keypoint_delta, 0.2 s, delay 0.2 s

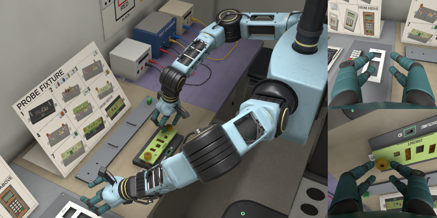R 6 1012 1049, -10 99 10, -72 0 -70, 32, tips 19 -24 131, 19 24 131, -19 24 131, -19 -24 131. L -209 969 699, -77 58 26, 33 0 95, 32, tips 19 24 131, 19 -24 131, -19 -24 131, -19 24 131. Base. Camera 1080, 0 67 74, 100 0 0

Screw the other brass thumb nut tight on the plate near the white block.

R500501500440499476540499456t500500500i500500500m500500499r500500500 L500500500502500504499500496t500500500i500500500m500501500r500500500 B500500500
